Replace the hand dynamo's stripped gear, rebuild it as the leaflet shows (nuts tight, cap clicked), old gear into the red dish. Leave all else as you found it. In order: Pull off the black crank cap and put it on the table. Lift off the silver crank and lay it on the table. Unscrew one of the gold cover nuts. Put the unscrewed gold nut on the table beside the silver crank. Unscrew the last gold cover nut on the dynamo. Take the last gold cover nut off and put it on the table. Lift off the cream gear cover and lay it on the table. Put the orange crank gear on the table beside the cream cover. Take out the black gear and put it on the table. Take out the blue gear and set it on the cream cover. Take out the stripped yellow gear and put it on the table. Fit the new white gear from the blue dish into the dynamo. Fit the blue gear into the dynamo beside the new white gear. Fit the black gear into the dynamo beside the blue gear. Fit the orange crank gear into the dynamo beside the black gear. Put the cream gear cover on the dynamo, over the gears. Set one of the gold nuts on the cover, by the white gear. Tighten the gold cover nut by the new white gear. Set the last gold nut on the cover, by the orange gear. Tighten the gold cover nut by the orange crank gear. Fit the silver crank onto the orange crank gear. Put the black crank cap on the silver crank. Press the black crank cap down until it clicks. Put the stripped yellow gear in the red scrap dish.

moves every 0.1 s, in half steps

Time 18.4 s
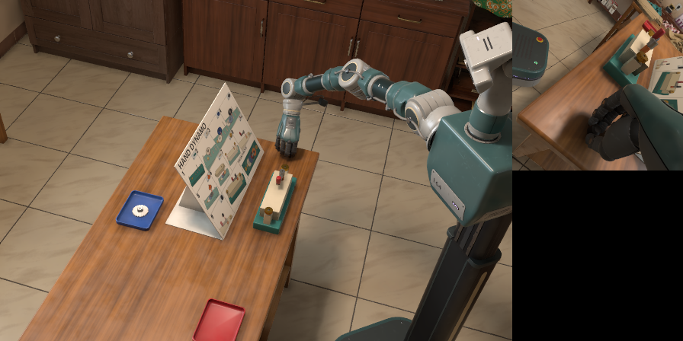C544 R553868647500600499490499401009t515532624i522557626m504555626r488551622l473553609e593769624

hold
R503502494
Rt501507498
Rt501505499
Rt500501500i500499500
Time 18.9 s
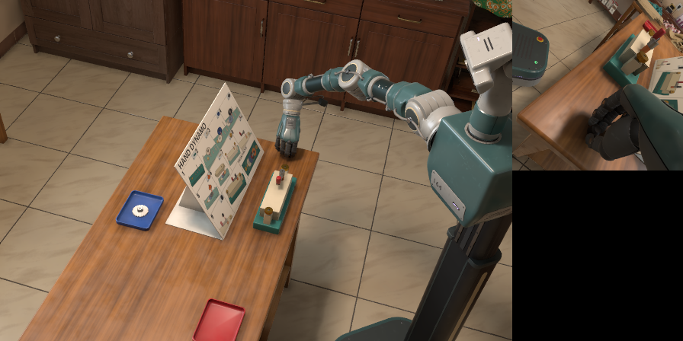C544 R553868646500600499490499401009t515533624i521557626m503555626r488551622l473553609e593770624

R503500494t500499500i500501500m500501500r500501500l500501500
Rt500499500i500502500m500502500r500502500l500502500
R503498494t500498500i500503500m500503500r500503500l500503500e504510498
Rt500497500i500504500m500503500r500503500l500503500e507510498
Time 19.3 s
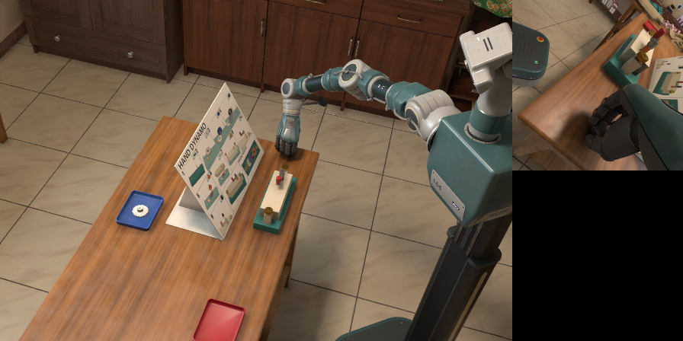C544 R553869647500600500490500401011t515531625i522558625m504556625r488552622l473554609e594770624

R503492494t500494500i500508500m500509500r500508500l500507500
R503472494t500488500i500515500m500515500r500518500l500514500
R501450490t500491500i499511500e514446524
R496444475t500497500i499505500m500506500l500510500e515434525
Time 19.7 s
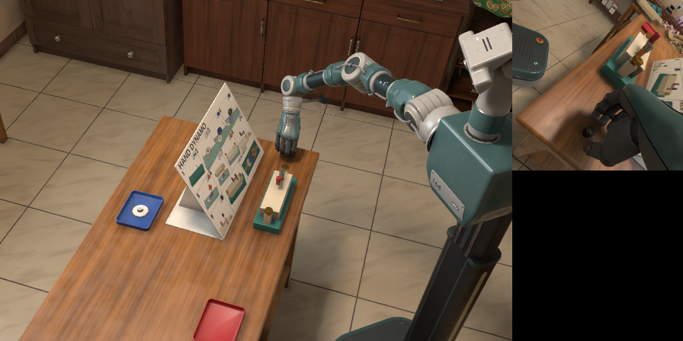C544 R552864646500600500490500401035t515521625i521571625m503570625r488568622l472567609e596763627

R494452459t500502500l500506500e502434518
R497470468500498500500i500499500e496456507
R502486483
hold
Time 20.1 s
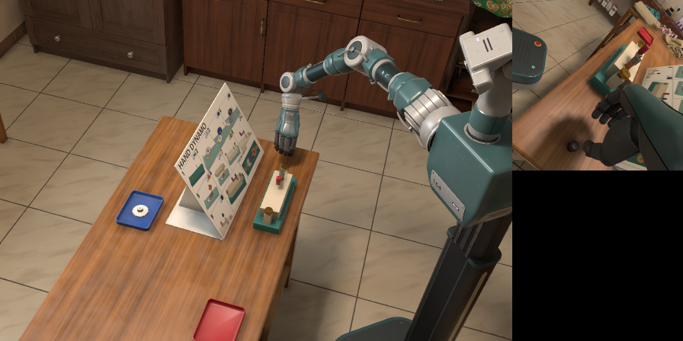C544 R551858641500600500490500400034t515523625i521571625m503571625r488571622l472573609e595752630

hold
hold
R506496497
Rt500499500i500501501
Rt500493501i501509502m501505501r500496498l500499500
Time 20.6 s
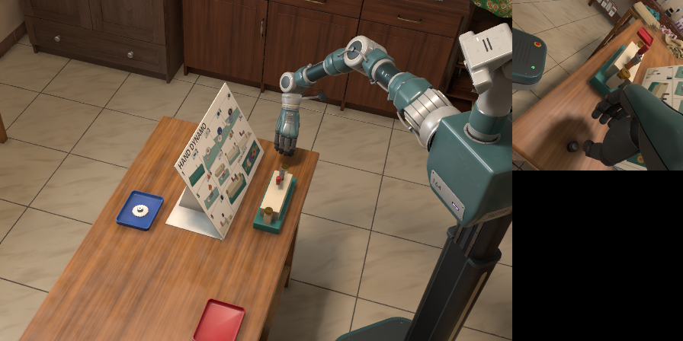C544 R551858641500600500490500400034t515522625i521572626m504571625r488571622l472573609e595752630

Rt500481501i502521502m501516502r501481487l503488496
Rt500471499i502528499m502527501r502469466l506472483
Rt500473497i502524497m502529499r502474456l507467461
Rt500482497i501514497m502520498r501489461l503480461
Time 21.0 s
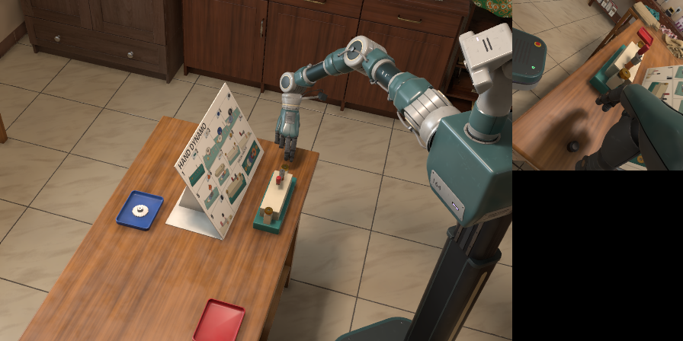C544 R551858641500600500490500400094t515493624i523603625m506601627r490539581l479539581e595753630

Rr501499481l500495472
Rl500501487
Rr500500498
R504494493500504500500t500510502i500495501m500495500r500501496l501500497e507504501
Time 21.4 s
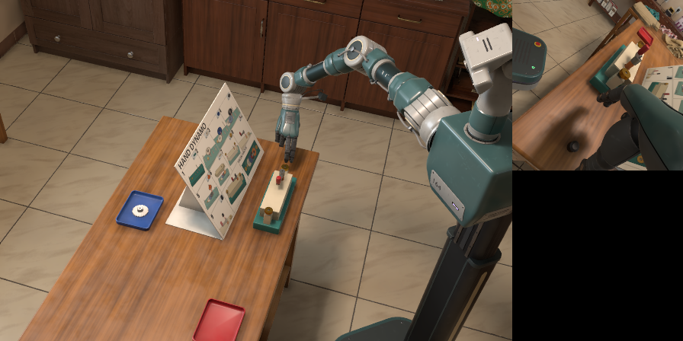C544 R551858641500600500490500400096t515488623i523605625m507606625r490539569l479539561e595753630

R502492483500514500500t500512502i500489501m500490500e514492505
R502490477500522500500t500512501i500489500m500488500e523490510
R503488473500524500500t500511500i500493499m500488500e543498515
R502486474499524501500t500510500i500492499m500488500e567514516
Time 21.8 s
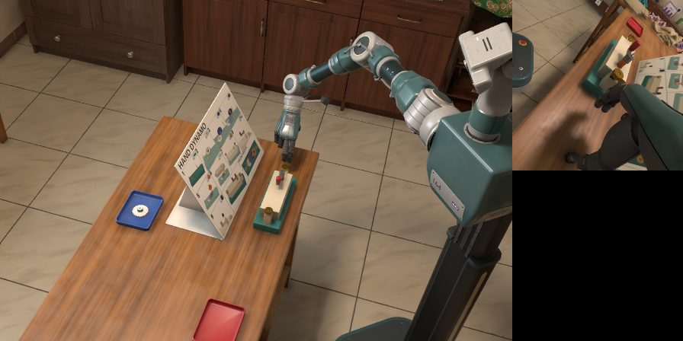C544 R551857638501600500477500403076t515502625i523592625m506593625r490540566l479539560e600750632

R499482475499528501500t500510500i500488500m500488500e583528514
R494476462499544501500t500510500i500488500m500488500e605540510
R492470449500562500500t500510500i500488500m500488500e623546502
R491464445501570501500t500509500i500488500m500488500e617544494
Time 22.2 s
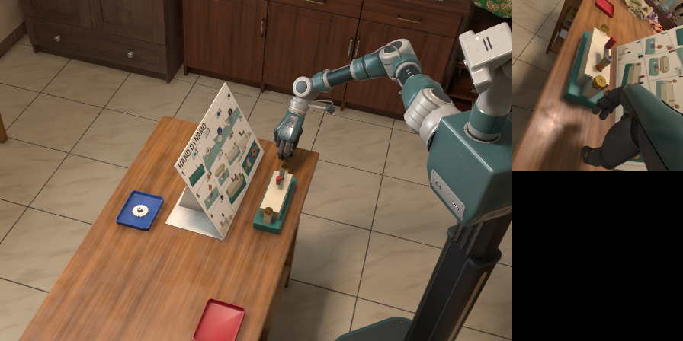C544 R550851630501600500443501418046t515516625i523577625m506576626r490540566l479539560e622757634

R488466445500570503500t500509500i500489500m500495500e597540486
R488470448499568501500t500508500i500495500m500494500e579534483
R488470448499566501500t500504500i500497500e563530482
R490472449500562500500m500498500e547524484
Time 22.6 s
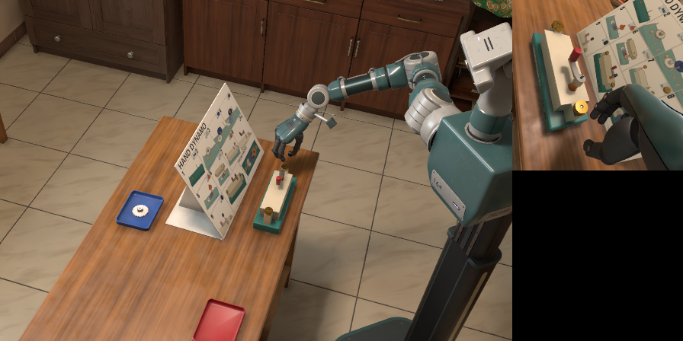C544 R547845620500600500412500453030t515524625i523569625m506569626r490540566l479539560e640763631

R491472451500558500500t501505499i500496500m500497499r500500499l500500498e540534480
R491474454499558501500t500502500i501500500m500499500r499500500l500500499e540564466
R491474454499560501500t500501500r499500500e537606442
R489470447500570500500i500502500m500501500r500500501l500500501e522638417
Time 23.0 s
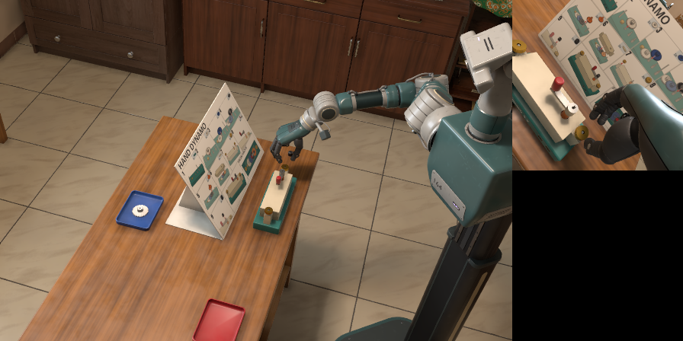C544 R545839610500600500400500494027t515526625i524568625m506568625r489540566l479539559e649776623

R486464441501580499500e492634414
R485464443500578500500
R488470451500568500500
R493482469501546499500
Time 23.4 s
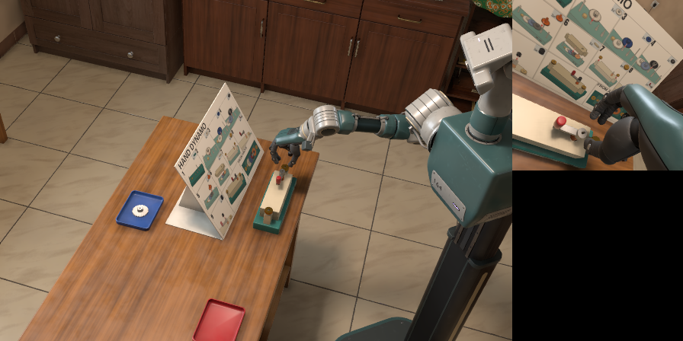C544 R542832599500600499410500544028t515525625i523569626m506569625r490540566l479539560e645800608

R497492486
hold
hold
R503520503500500500500
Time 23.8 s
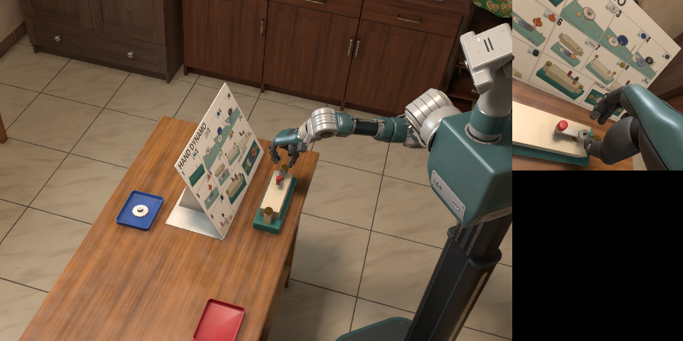C544 R542832598500600500412500548028t515525625i523569626m506569625r490540566l479539560e642802606

R502538507
R503548508501502501500
R502546507
R502540504
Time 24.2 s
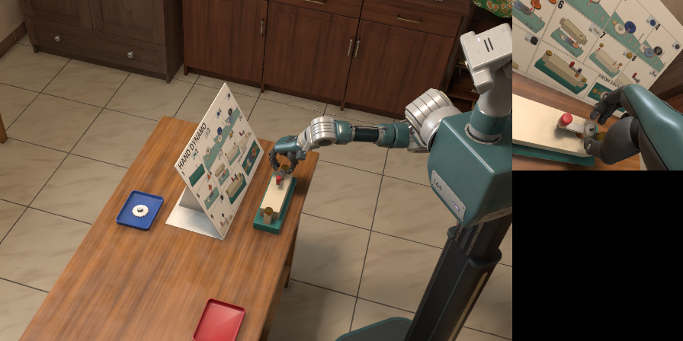C544 R543842600500600500413500549028t515525625i523569626m506569625r490540566l479539560e645804603

R500528500
hold
R500504497
hold
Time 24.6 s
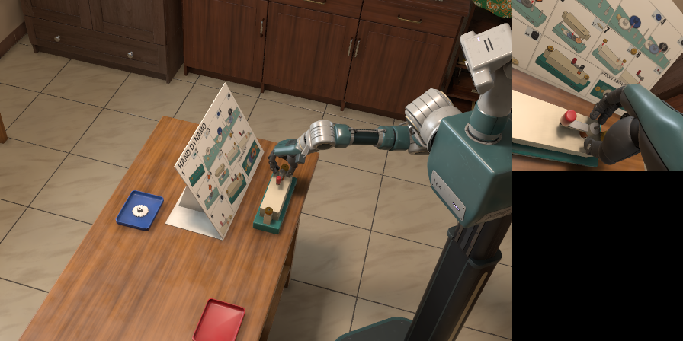C544 R542845600500600500413500549028t515525625i523569626m506569625r490540566l479539560e645804602

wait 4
R499498499
hold
hold
hold
Rt500506500i500495500m500495500
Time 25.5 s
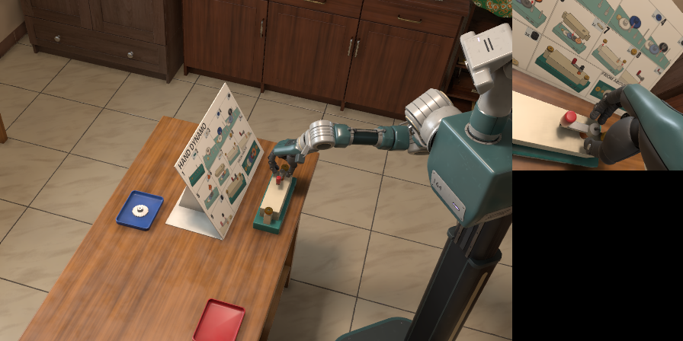C544 R542845600500600500413500549028t515525625i523569626m506569625r490540566l479539560e645804602

hold
Rt500506500i500494500m500495500
Rt500505500i500494500m500495500
Rt500500499i500494500m500495500
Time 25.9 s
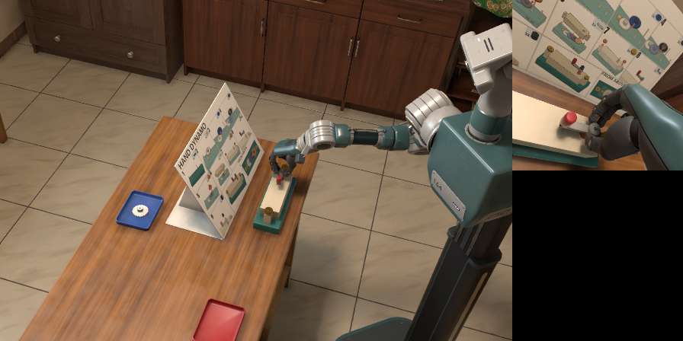C544 R542845600500600500413500549016t515531625i524562626m506563625r490540566l479539560e645804602

Ri500494500m500495500
Ri500494500m500495500
Ri500499499m500495500
Rm500495500
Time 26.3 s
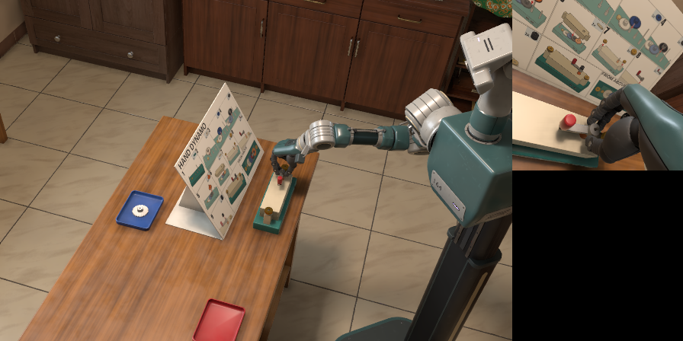C544 R542845600500600500413500549012t515530624i524557626m506557626r490540566l479539560e645804602

Rt501502500i500496499m500499500
Rt501506499i499493499m500499499r500500498l500500499
Rt500508499m500498498r500500497l501500497
Rm500496498
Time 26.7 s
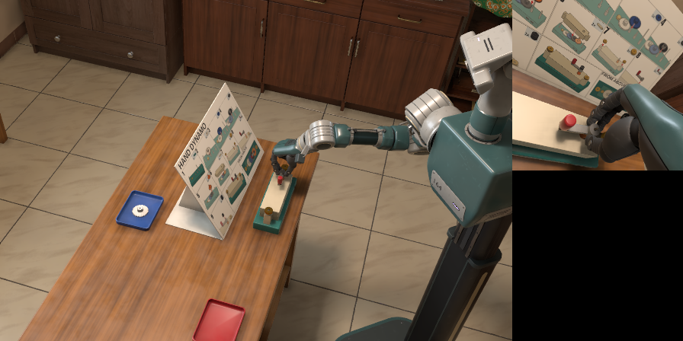C544 R542845600500600500413500549010t515531624i524556626m507556625r490540565l479539559e645804602

R503498497i499494498r500500497l501501497
R503488497t501507498r500500497l501500497
R501468499r500500497e494488516
R503442500t502507498i498494498m499496498r500500497l500500498e488482525
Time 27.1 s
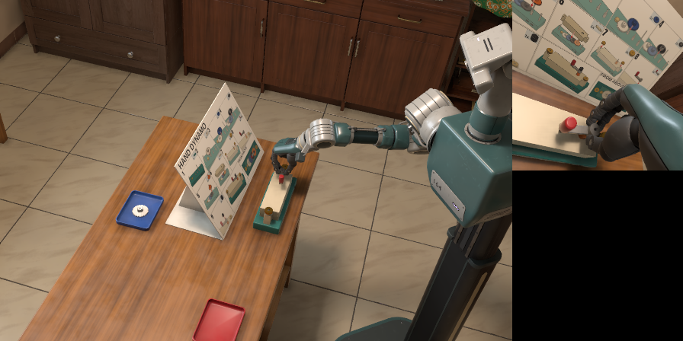C544 R542843600500600500413500549009t514531624i525556626m507556625r490540562l479539555e645804603

R503416503t502506498r500500497l500501498e484480529
R510424528r500501498
R518454566t501508498m500498499l500501499
R528494594499500499500t501509498m500498499r500501499l500501499
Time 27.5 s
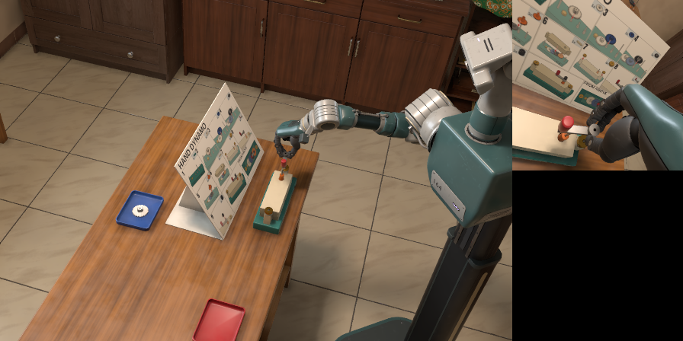C544 R543829604500600501413500549010t515530624i524555626m506555625r490540559l479540553e645799608

R529524601t501508498r499501499
R526550592500498500500t502509498
R521572577m500497499r500501499l500501499
R516590553t502511497i499494498r500501498
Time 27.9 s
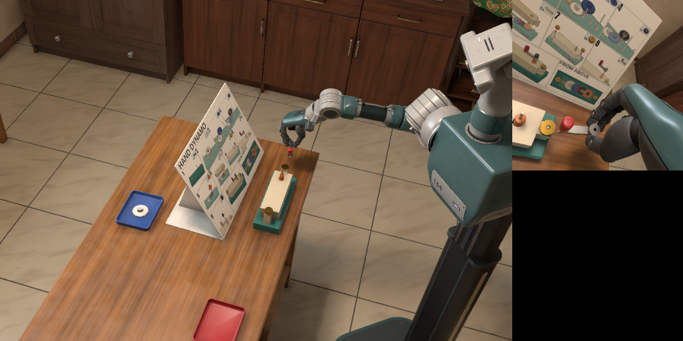C544 R549838626500600500412501548009t515531624i524555626m506555625r490541558l478541552e653795608

R508604529
R503608511i498493498m500496498r500501499
R502602504
R500584500
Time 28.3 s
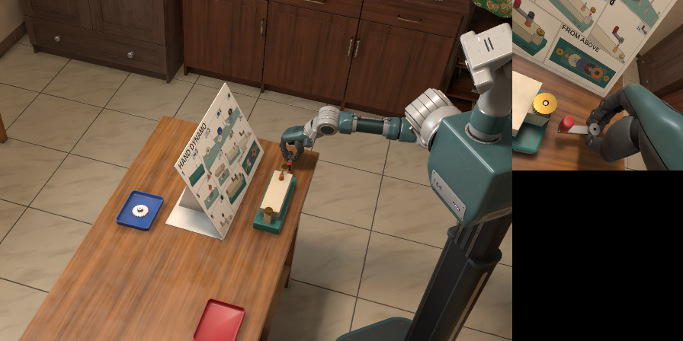C544 R551860631500600500412500548009t515531624i524556626m506555625r490543556l478542551e652801603

R499558499
R500534497
Rt501507498i499494498m500498499
hold
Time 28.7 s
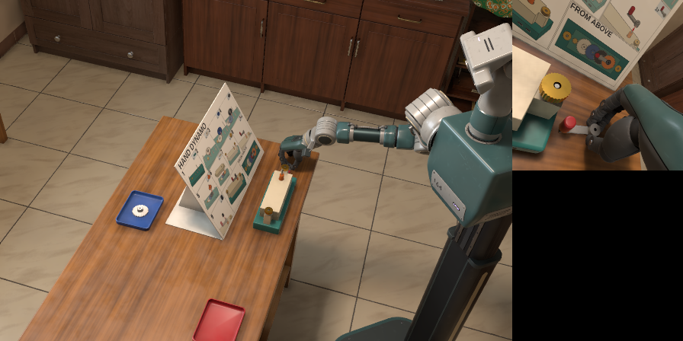C544 R551868631500600500412500548009t515531624i524555626m506555625r490543556l478542551e651803601

Rt501508498
Rt502510498m500497499
R500500497500500500500i498494498
hold
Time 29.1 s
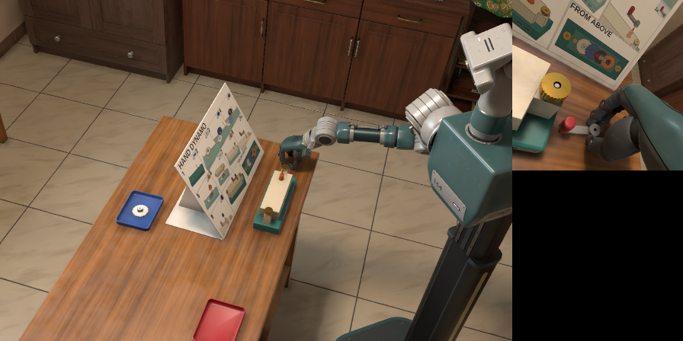C544 R551868631500600500412500548009t515531624i524555626m507555625r490543556l478542551e651803601

Rt502510497
hold
Rt501506498i499496498m500498499
R501500499t500501500i500499500m500499500
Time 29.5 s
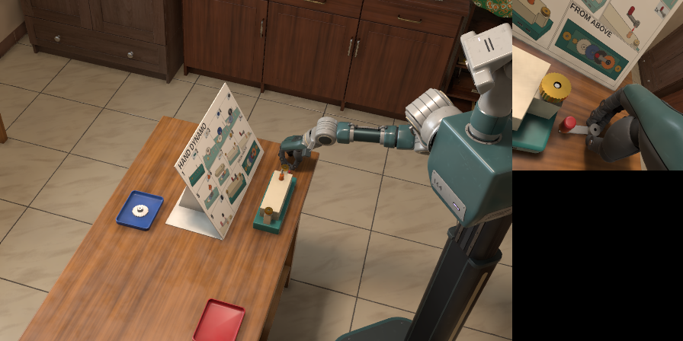C544 R551868631499600500412500548009t515531624i524555626m507555625r490543556l478542551e651803601

Rt500499500i500501500m500501500
R503500497t500499500i500502500m500502500
R503500497t500498500i500503500m500503500
Rt500498500i500503500m500503500
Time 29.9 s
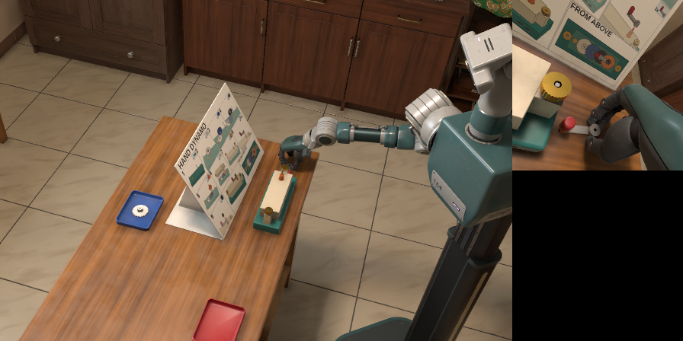C544 R551868631499600500412500548013t514529624i524557626m507557625r490543556l478542551e651803601

R501492499t500493500i499510500m500510500r500499502l500499502
R500474497t501492500i500516499m500511500r500497503
R497452492500508500500t501495500i499512499r500498506l501498505
R492434476500526500500t501499500i500504499r500499504l500499504
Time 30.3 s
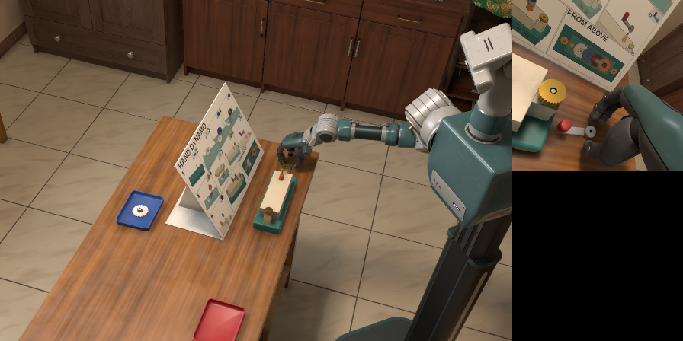C544 R551863631500600500413500550033t515522624i524571625m507568625r490540560l478541554e652803601

R489424459500544500500t500503500i500499500r500500503l500500503
R485420451500556500500r500500502l500500502
R485424445500564500500r500500502
R483436438500574500500r500500502l500500502e416552441
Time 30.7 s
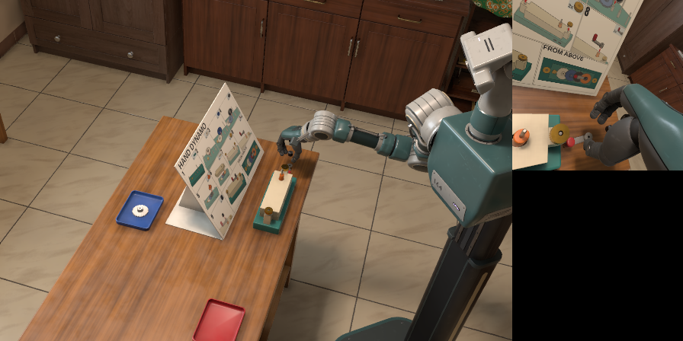C544 R548847621499600500437500578030t515524624i524570625m507569625r490540563l478540557e645812590

R483452438500574500500r500500502l500500501
R487476450499560499500r500500502
R490494466500540497500l501499501
R497500483500520497500
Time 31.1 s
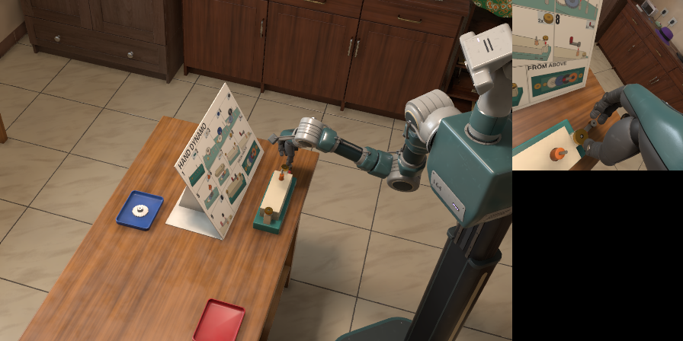C544 R545841612499600500473500596030t515524624i524570625m507569625r490540566l478540558e630820579

hold
hold
hold
R501520496
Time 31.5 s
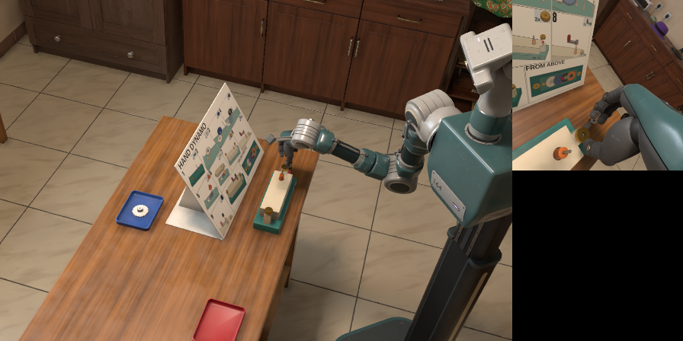C544 R545841611501600500478500598030t515524624i524570625m507569625r490540566l479539559e629820578

R504540493501500501500
R504542493
R504530496
R501516499
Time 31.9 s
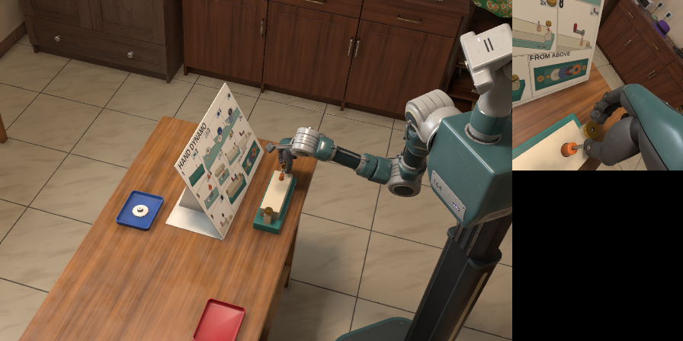C544 R545848610500600500478500598030t515524624i524570625m507569625r490540566l479539559e631821576

hold
R501500499
hold
Rt500503500i500498500m500497500
R500498500500498500500t500505500i500495500m500495500
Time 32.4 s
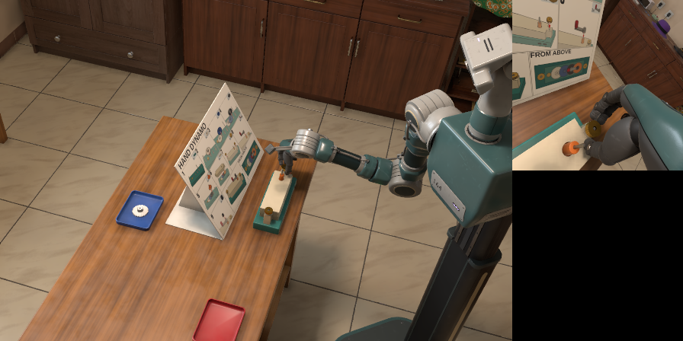C544 R546850610500600500478500598027t515526624i524569625m507568625r490540566l479539559e631821575

Rm500495500
R500498500500496500500t500504500i500495500m500495500
Rt500499500i500495500m500496500
Rt500503499i500499500m500498499
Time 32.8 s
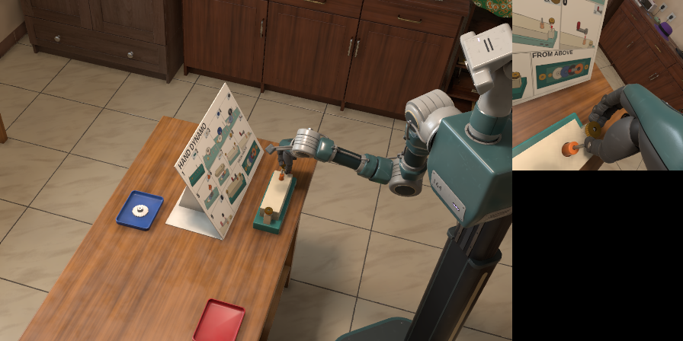C544 R545849610500600500476500597021t515527625i524563626m507563626r490540566l479539559e632821576

R500500497500490500500t501511497i499497499m499496498r500500498l500500498
R501500496500454500500t502518495i499495498m499494497r500500497e544478544
R501500499500416500500t502517495i499494498m499493497l501500497
R503500500500398500500t501516495i499493498m500491497r500500497
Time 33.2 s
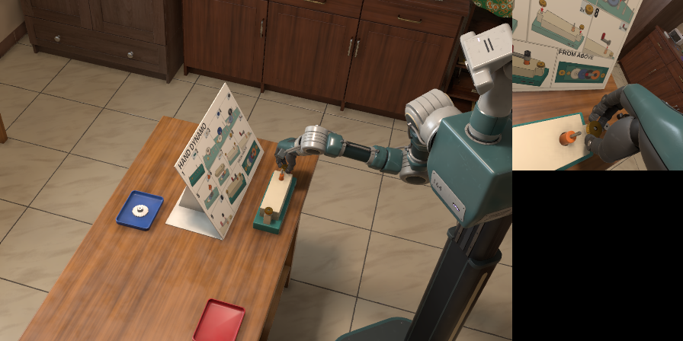C544 R545850610501600500448500585017t516531624i524563625m506563625r490540563l479539557e640816584

R501498499500394500500m500492497r500500497l501501498e570416613
R500498497500392500500r500500497l500500498
R500500497500394500500t498515496r500500497l500500498
R501500496499402501500
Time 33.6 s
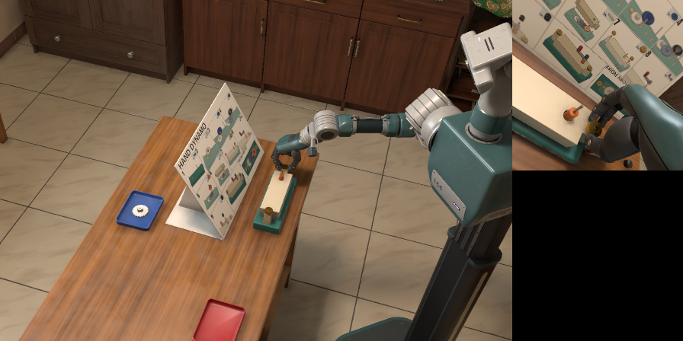C544 R546850610501600501403500525017t517531624i524563625m506562625r491540560l479540555e651796608

R501500496499410501500r500501497l500501498
R501500496499416499500e451382588
R500500497500424497500e446418559
R499500499501428499500r499501499l500501498e458484519
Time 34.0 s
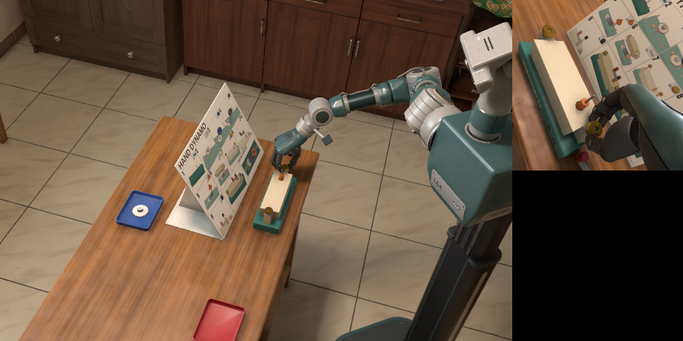C544 R546849611501600501409501459017t515531624i524563625m506563625r491541557l479541552e643773627

R500500497500446500500e477524495
R500500494499472501500
Rt500516495r500501499
hold
Rt500515495
R500500497t500507498i500497499m500497499
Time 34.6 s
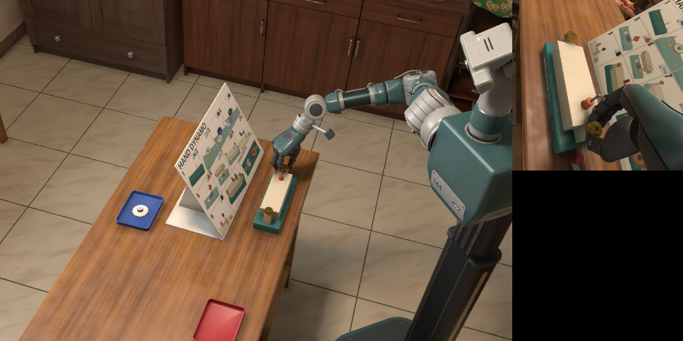C544 R545849610500600500418500443017t515530624i524562625m506562625r490542556l478541551e641776626

R499500501500502500500t500499500i500501500m500501500e500516492
R499500501500526500500e523546469
R500500500499564501500t500499500i500502500m500502500e550590432
R503498497499590501500t500498500i500502500m500502500e554606409
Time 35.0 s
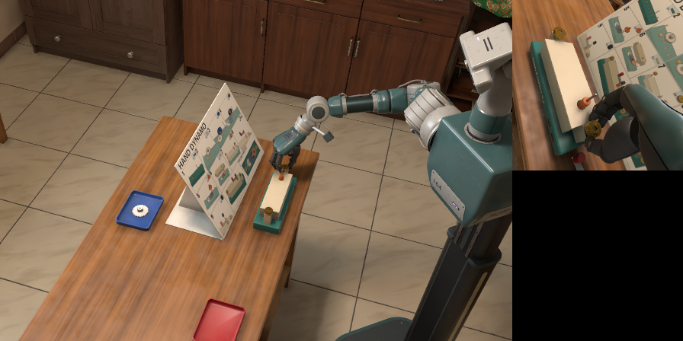C544 R545850611500600500408500461021t515528624i524565625m506564625r490542556l478541551e646785619

R503498497500600500500t500498500i500502500m500503500e539604399
R500498497500604500500
R499500499500606500500
R500500497501608501500r500499501l500500501e467590382
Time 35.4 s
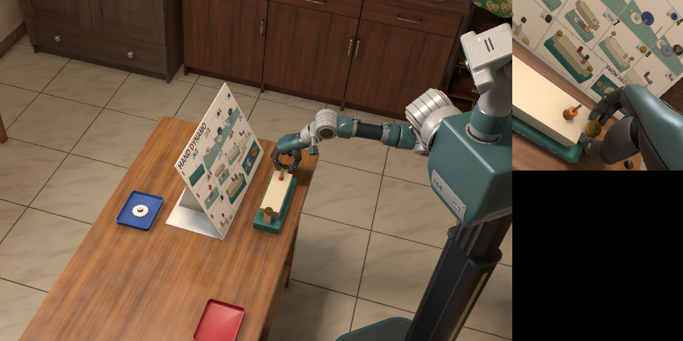C544 R546850611500600499406500533025t515527624i524566625m506566625r490542556l478541551e650807596

R500498497501608501500r500499504l500499501e445576392
R498498496500608500500l500498505e431554425
R497498497501608499500m501501500r500499507l500499504e418534457
R500498500501592499500i500501500l501498504e422524466
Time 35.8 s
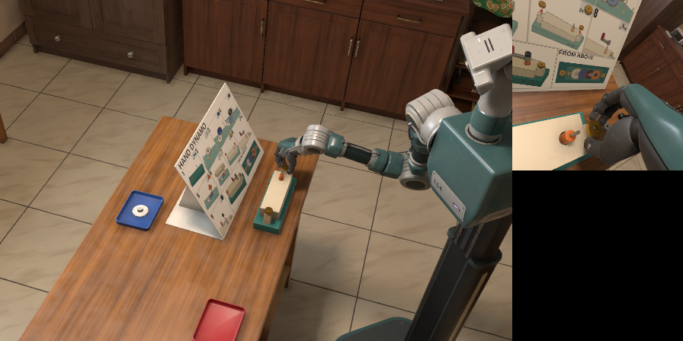C544 R545850610499600499456501590025t515526624i524566625m506567625r490541561l478540555e638819579

R500498500503552500500r500500504l501499504
R503498497501518499500r500500502l501500504
Rr500500502
hold
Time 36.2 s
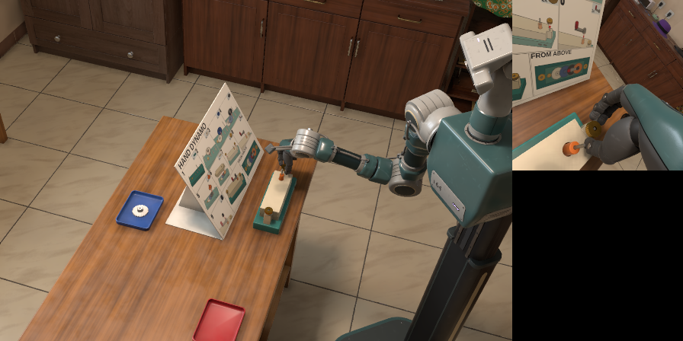C544 R545849610500600500478500598026t515526624i524567625m507567625r490540565l479539559e632821576

R500500500t500505500i500496500m500496500
R501500499500498500500i500495500
R501500499500496500500t500505500i500495500m500495500
Rt500501500i499500500m499500500
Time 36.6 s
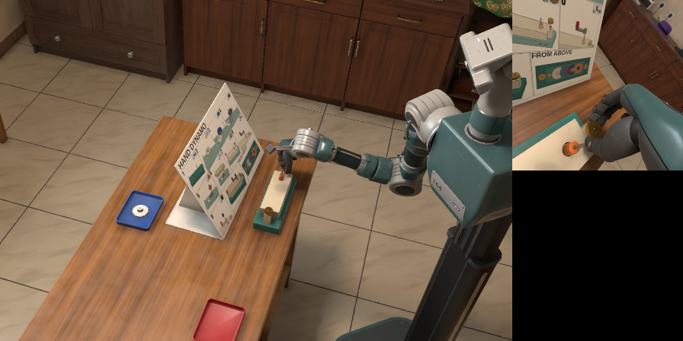C544 R545849610500600500477500597020t515529625i524564626m507564625r490540566l479539560e632821576

R503500500500482500500t501506498i499498499m500498499r500500499l500500499
R503500500500442500500t501510497i499496499m500497499r500500497l500500497
R503500500501408499500t501512496i499495498m500496498e581450586
R503498500500394500500t500511497r500500497
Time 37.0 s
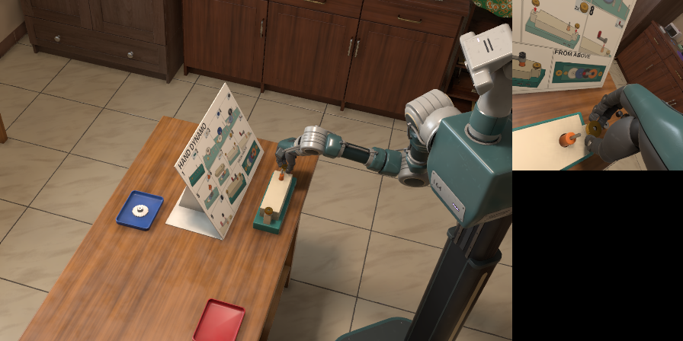C544 R545850610501600500444500583018t516530624i523564625m506563625r490540564l479539557e641816585

R501498501500392500500i499494498m500495498r500500497l501501498
R501498501500392500500r500500497l501501498
R500498500501396501500m500496499r500500497l501501498e519372629
R500498500499404501500t499511497r500500497l500500498
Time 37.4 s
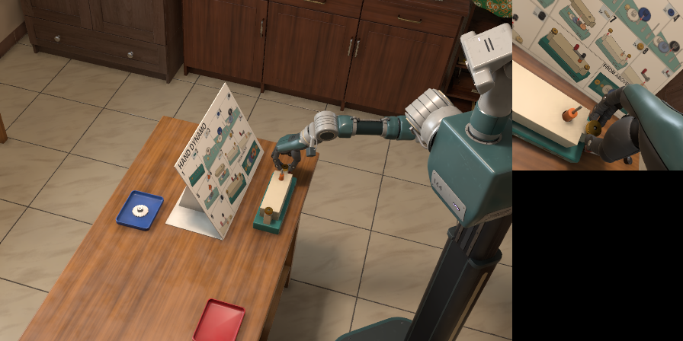C544 R546849611501600501402500521018t516531624i523564625m506563625r490540560l479540555e651794610

R500498500499410501500e465368606
R500498500500418500500r500501497l500500498
R500498500501424499500e449436546
R499498501501430499500e462502509
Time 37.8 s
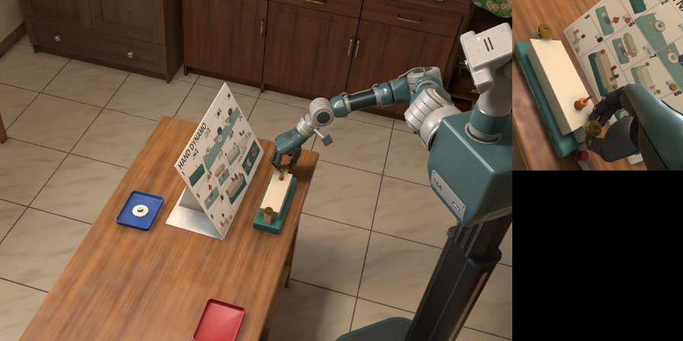C544 R546849611501600501408501462018t516531624i523564625m506564625r491541557l479540552e643773627

R499498499499452501500t498510497m500495498r499501499l500501499
R499498499
hold
R499498499500498500500r500502499l500501499
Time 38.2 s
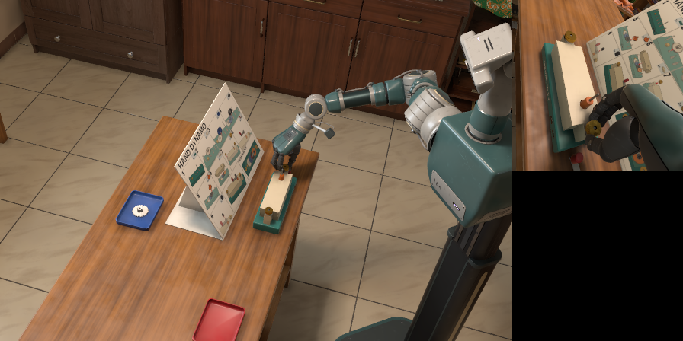C544 R545849611500600500418500443018t515531624i523564625m506563625r490542557l478541552e641776626

hold
hold
R499498499501502501500t499508498i500495499m500496499e501512493
R499498499501510501500t500503500i500498500m500499500e511524485
